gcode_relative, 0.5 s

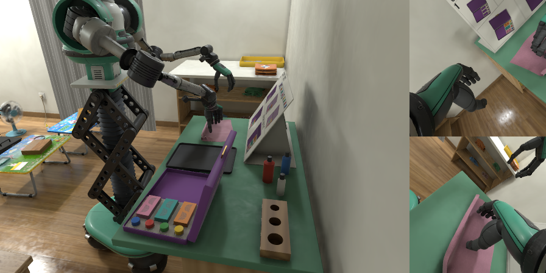R 452 0 819, 10 0 -100, 12 99 1, 80, tips 15 -1 124, 21 94 126, 4 94 125, -12 95 121, -27 94 108. L 506 256 925, -1 1 -100, -94 34 2, 51, tips 14 -13 124, 21 -79 126, 4 -79 125, -12 -80 121, -27 -82 109. Base. Camera 499 -1200 1358, -6 89 -45, 100 6 -2

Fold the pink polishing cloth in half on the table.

T1 G91 G1 X0.7 Y0.1 Z-5.2 A0.0 B0.0 C0.0 S80.7
T2 G91 G1 X0.0 Y0.0 Z0.0 A0.0 B0.0 C0.0 S51.0
